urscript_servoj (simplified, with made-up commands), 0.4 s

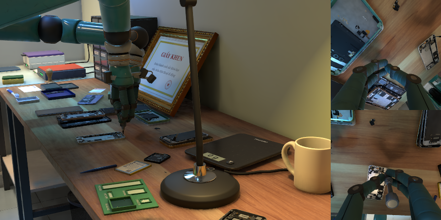R joints 133 53 -114 103 106 -59 152, 502 -107 64, 1 0 -100, 12 -99 0, 3, tips 0 -9 145, 12 9 146, -12 13 145. L joints 106 34 -73 59 -78 91 -91, 563 42 38, -28 -12 -95, -70 -65 29, 0, tips 0 6 145, 12 -4 146, -12 -3 146. Torso joints 380. Base. Camera 71 -1256 391, 43 87 -25, 90 -45 -2
right: servoj([2.3235, 0.9224, -1.9876, 1.7980, 1.8546, -1.0371, 2.6488])
right: rq_move(249)
right: set_thumb([0.000, -0.009, 0.145])
right: set_index([0.012, 0.009, 0.146])
right: set_middle([-0.012, 0.013, 0.145])
left: servoj([1.8431, 0.5875, -1.2791, 1.0237, -1.3687, 1.5872, -1.5855])
left: rq_move(255)
left: set_thumb([0.000, 0.006, 0.145])
left: set_index([0.012, -0.004, 0.146])
left: set_middle([-0.012, -0.003, 0.146])
set_torso([0.380])
set_base([0.000, 0.000, 0.0000])

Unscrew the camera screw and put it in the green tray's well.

right: servoj([2.3223, 0.9247, -1.9886, 1.8019, 1.8519, -1.0351, 2.6502])
right: rq_move(255)
right: set_thumb([0.000, 0.005, 0.138])
right: set_index([0.012, 0.004, 0.144])
right: set_middle([-0.012, -0.004, 0.138])
left: set_thumb([0.000, 0.004, 0.144])
left: set_index([0.012, -0.002, 0.145])
left: set_middle([-0.012, -0.002, 0.146])
set_base([0.000, 0.000, -0.0001])
